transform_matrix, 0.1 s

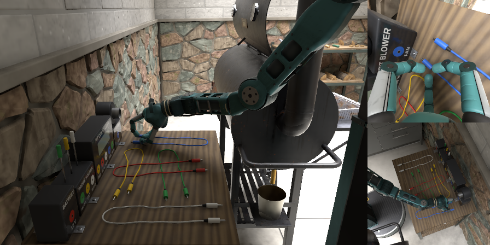R 576 -362 899, 58 -11 -81, -79 16 -59, 16, tips 0 -17 137, 14 8 137, -14 8 137. Base. Camera 493 626 1354, -8 -93 -37, -100 9 -2
matrix: -0.198 -0.790 0.580 0.576 -0.980 0.163 -0.113 -0.362 -0.005 -0.590 -0.807 0.899; gripper: 0.016; thumb: 0.000 -0.017 0.137; index: 0.014 0.008 0.137; middle: -0.014 0.008 0.137
base: 0.000 0.000 0.000

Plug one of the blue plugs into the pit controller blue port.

matrix: -0.192 -0.794 0.576 0.579 -0.981 0.153 -0.116 -0.362 0.004 -0.588 -0.809 0.889; gripper: 0.017; index: 0.014 0.009 0.137; middle: -0.014 0.009 0.137
